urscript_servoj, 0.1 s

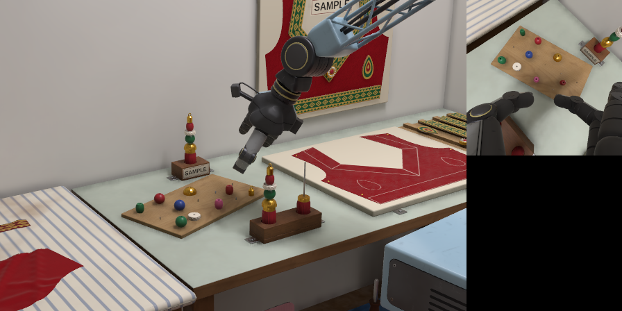R joints 50 64 49 90 -44 25 60, 874 -180 117, 43 24 -87, 60 -80 7, 34, tips 0 -30 158, 30 123 158, 0 27 160, -30 124 157. Torso joints 577. Camera -307 873 696, 71 -62 -34, -65 -76 0
servoj([0.8793, 1.1133, 0.8482, 1.5704, -0.7616, 0.4386, 1.0418])
rq_move(198)
set_thumb([0.000, -0.030, 0.158])
set_index([0.030, 0.123, 0.158])
set_middle([0.000, 0.027, 0.160])
set_ring([-0.030, 0.124, 0.157])
set_torso([0.577])

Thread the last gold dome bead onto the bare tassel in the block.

servoj([0.7393, 1.1432, 0.7835, 1.4471, -0.8859, 0.4966, 1.3321])
rq_move(199)
set_thumb([0.000, -0.029, 0.158])
set_index([0.030, 0.125, 0.157])
